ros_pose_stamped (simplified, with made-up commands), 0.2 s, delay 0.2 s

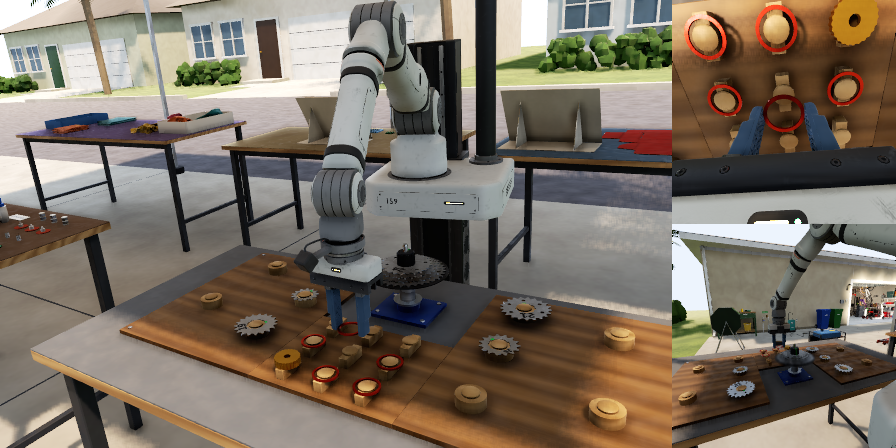R 703 51 66, 1 0 -100, -20 -98 0, 42. Base. Camera 1446 383 514, -86 -40 -32, -39 92 -9
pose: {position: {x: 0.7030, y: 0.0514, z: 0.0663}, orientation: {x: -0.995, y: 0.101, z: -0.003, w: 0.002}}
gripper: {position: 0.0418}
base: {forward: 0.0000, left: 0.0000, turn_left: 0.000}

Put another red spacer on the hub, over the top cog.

pose: {position: {x: 0.6332, y: 0.0645, z: 0.1366}, orientation: {x: -0.995, y: 0.101, z: -0.002, w: 0.002}}
gripper: {position: 0.0319}
base: {forward: -0.0002, left: 0.0000, turn_left: 0.000}
